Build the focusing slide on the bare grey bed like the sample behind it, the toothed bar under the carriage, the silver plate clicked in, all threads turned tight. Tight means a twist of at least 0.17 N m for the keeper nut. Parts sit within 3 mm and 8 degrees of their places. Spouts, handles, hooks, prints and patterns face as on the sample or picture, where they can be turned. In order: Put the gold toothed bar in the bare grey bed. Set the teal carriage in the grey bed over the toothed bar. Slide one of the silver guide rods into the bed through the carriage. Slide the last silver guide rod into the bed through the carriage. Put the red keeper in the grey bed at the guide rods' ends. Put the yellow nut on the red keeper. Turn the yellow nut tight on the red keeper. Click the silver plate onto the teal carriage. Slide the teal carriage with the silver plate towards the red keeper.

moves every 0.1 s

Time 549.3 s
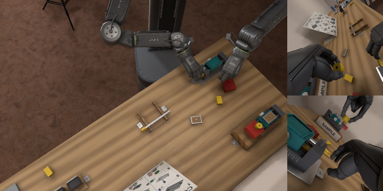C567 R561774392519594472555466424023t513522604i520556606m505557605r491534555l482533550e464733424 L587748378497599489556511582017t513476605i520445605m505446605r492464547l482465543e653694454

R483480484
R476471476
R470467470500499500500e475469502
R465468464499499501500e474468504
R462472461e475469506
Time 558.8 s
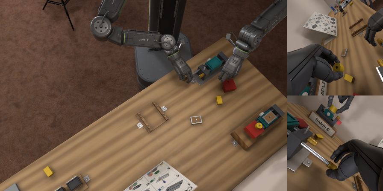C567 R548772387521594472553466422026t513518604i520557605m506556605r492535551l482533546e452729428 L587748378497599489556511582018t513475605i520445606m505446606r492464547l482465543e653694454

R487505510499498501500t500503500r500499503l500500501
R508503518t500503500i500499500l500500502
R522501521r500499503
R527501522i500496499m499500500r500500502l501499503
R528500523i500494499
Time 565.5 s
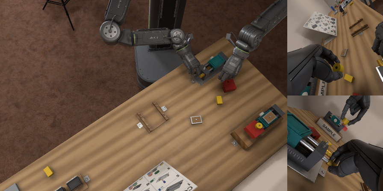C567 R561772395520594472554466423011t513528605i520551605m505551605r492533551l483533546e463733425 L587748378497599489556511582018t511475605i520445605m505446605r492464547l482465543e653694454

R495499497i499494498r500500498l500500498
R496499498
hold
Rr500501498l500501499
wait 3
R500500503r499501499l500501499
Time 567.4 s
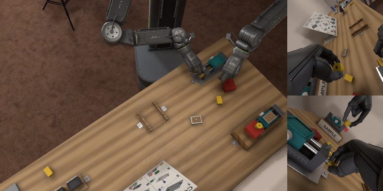C567 R563772397520594472554466423011t513527605i520550605m505551605r491535547l482535543e465734424 L587748378497599489556511582017t513475605i520445605m505446605r492464547l482465543e653694454

R504499504
R505499505
R505499505
hold
hold
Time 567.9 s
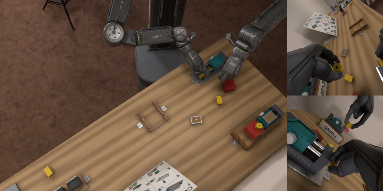C567 R565772398520594472554466423011t512527605i520550605m505551605r491535547l482535543e467734424 L587748378497599489556511582017t513475605i520445605m505446605r492464547l482465543e653694454

hold
Rt501508498i499496499m500497499r500501500
R500500501t500503500i500499500m500499500
Rt500499500i500501500m500501500r500499500
Rt500499500i500501500m500501500r500499500
Rt500498500i500502500m500502500
Rt500498500i500503500m500503500
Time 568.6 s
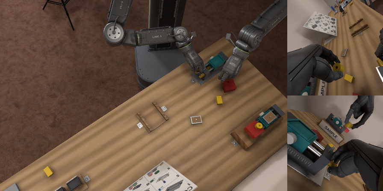C567 R565772398520594472554466423015t512525605i520552606m505553605r491535547l482535543e467734424 L587748378497599489556511582017t513475605i520445605m505446605r492464547l482465543e653694454

R499499500t500497500i500504500m500503500
Ri500504500
hold
Ri500501500r500500501l500500501
Rl501498502
R499498500i500499500r500499505l500498504
R499495500t501499500i500501500m500502500r500499504l500499503
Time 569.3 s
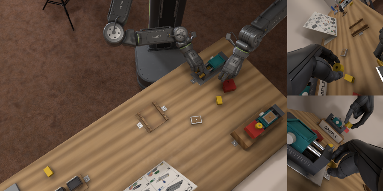C567 R565772398520594472554466423021t512523605i520556606m505555605r492534549l482533545e467734424 L587748378497599489556511582017t513475605i520445605m505446605r492464547l482465543e653694454

R499487500t501493500i500507500m500508500l500500502
R499478500500499500500t500488500i500513500m500513500r500500502l501500501
R497472494498495502500t500483500i500517500m500517500l501500501
R495469486497491503500t500482500i500518500m500518500r500500502l500500501e490472495
R492469476496487504500t500485500i500514500m500514500r500500502l500500501e485465496
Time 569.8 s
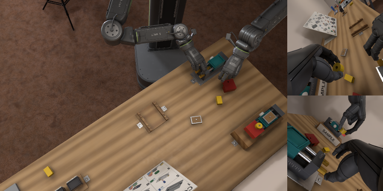C567 R564763396520594471559465427055t512506605i520573606m505573606r492534553l482533547e465728422 L587748378497599489556511582017t513475605i520445605m505446605r492464547l482465543e653694454

R491471470496485505500t500491499l500500501 Lt503487496
R491476471496486504500t500496499r500500502l500500501
R492482476497489503500l500500501
R495489486498493501500l500500501
Rl501500501
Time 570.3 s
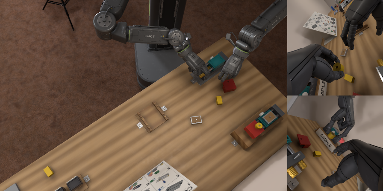C567 R561754384520594471573466441072t512497604i520581606m505581605r492534556l482533549e460716422 L587748378497599489556511582017t515475605i520445606m505446605r492464547l482465543e653694454

Lt500487496i498509497m500504499
hold
hold
hold
hold
R499501502
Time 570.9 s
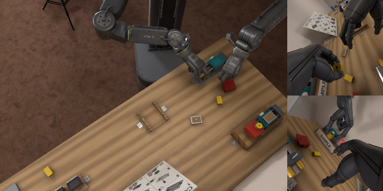C567 R560753384520593470574466442072t512497604i520581606m505581605r492534556l482533550e459716422 L587748378497599489556511582017t514475605i520445605m505446605r492464547l482465543e653693454

hold
hold
hold
B500500501
B500497508
B499493520
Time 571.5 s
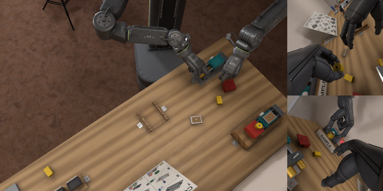C567 R561754384520593471574466442072t512497604i520581606m505581605r492534556l482533550e460716421 L587748379497599489556511582017t514475605i520445605m505446605r492464547l482465543e654693455

Lt500487497 B499487535
B499483549
B499479560
B499476568
B499474573
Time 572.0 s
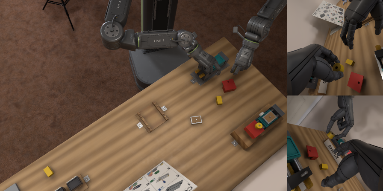C567 R575754390525593475583466457072t512497604i520581606m505581605r492534556l482533550e469716407 L602748389499599488539511591018t513476605i520445605m505446605r492464547l482465543e653693476

B499473575
B499474574
B499476569
B499478562
B499482552
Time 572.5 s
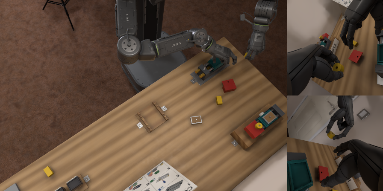C567 R593754401531593482592466480072t512497604i520581606m505581605r492534556l482533550e486716391 L619748407502599488515511598018t513476605i520445605m505446605r492464547l482465543e646694505

B499486540
B499491525
B500496511
hold
hold
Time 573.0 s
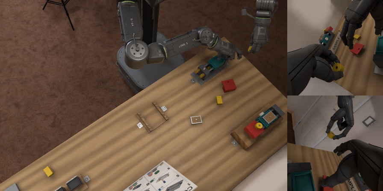C567 R598754406533593485593466487072t512497604i520581606m505581605r492534556l482533550e492716386 L624748414503599489506511599018t513476605i520445605m505446605r492464547l482465543e642694513

hold
hold
hold
R502504487500495502500
R505510473499490505500
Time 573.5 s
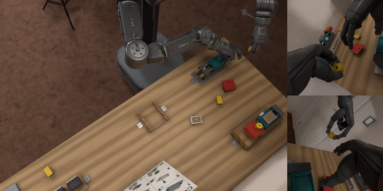C567 R598754405532594485593466489072t512497604i520581606m505581605r492534556l482533550e492716386 L624748414503599489507511599018t513476605i520445605m505446605r492464547l482465543e642693513

R508516458499485508500
R509520451500482509500
R509522446500481509500
R510522447500482507500
R508525461500485505500
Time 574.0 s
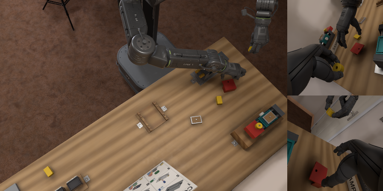C567 R602764384522597492597479513072t512497604i520581606m505581605r492534556l482533550e498708387 L624748414503599489506511599018t513476605i520445605m505446605r492464547l482465543e642693513

R504527478501488504500
R501521491
R499510497500496501500
hold
hold
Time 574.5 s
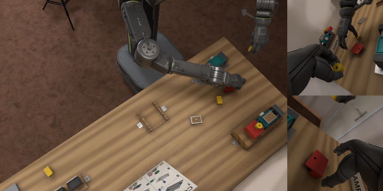C567 R603771378519598495595483524072t512497604i520581606m505581605r492534556l482533550e502717388 L624748414503599489506511599018t513476605i520445605m505446605r492464547l482465543e642693514

Lt500486496i499508498
R499501502
R501506507500501500500
R502514513499501500500t500503500i500499500m500498500
R502521513499501500500t500506500i500497500m500495500
